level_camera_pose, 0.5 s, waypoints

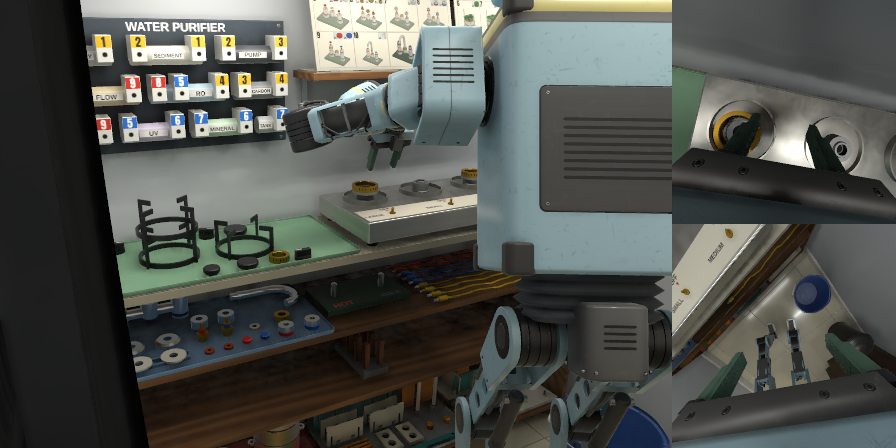R 549 234 1307, 0 100 0, 100 0 -2, 110. L 131 350 1531, -18 90 39, 90 -1 44, 64. Base. Camera 1287, 0 33 95, 100 -1 0
R637559577500600500600500498110 L533587633482590539590499544064 B500500500

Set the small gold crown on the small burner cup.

L500587600475592529574499568061
